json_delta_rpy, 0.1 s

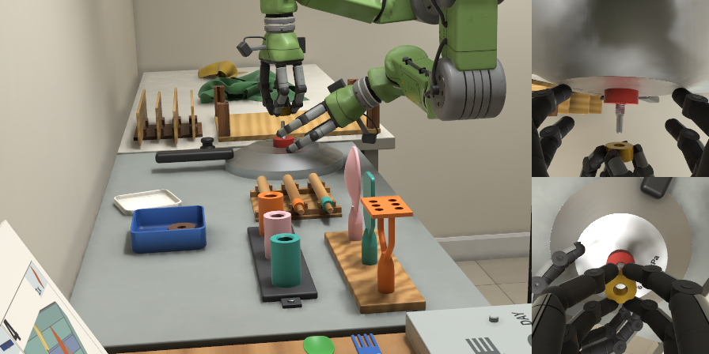R 415 -34 917, 0 0 -100, 69 -73 0, 3, tips 19 -9 146, 18 10 146, -18 10 146, -18 -10 145. L 386 -32 866, 86 -7 -51, 8 100 -1, 98, tips 18 58 147, 18 -55 147, -18 -57 147, -18 57 147. Base. Camera -9 1637 1236, 26 -93 -26, -97 -26 -4

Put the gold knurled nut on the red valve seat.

{"right": {"position": {"x": 0.1, "y": -0.2, "z": -3.4}, "grip": 0.00, "ring": {"ring_x": 0.0, "ring_y": 0.9, "ring_z": -0.7}}, "left": {"grip": 0.78, "thumb": {"thumb_x": 0.5, "thumb_y": -1.0, "thumb_z": 0.4}}}
